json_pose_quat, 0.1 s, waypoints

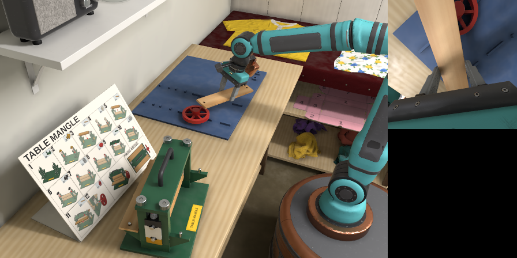R 594 -76 107, 23 2 -97, 85 -50 19, 53. Base. Camera 299 1205 934, 25 -75 -61, -94 -33 1
{"arm": {"position": [0.594, -0.076, 0.107], "rotation": [0.048, 0.859, 0.498, 0.107], "gripper": 0.053}, "base": [0.000, 0.000, 0.000]}

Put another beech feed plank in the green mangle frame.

{"arm": {"position": [0.579, -0.010, 0.114], "rotation": [0.067, 0.806, 0.576, 0.123], "gripper": 0.042}, "base": [0.000, -0.001, 0.000]}
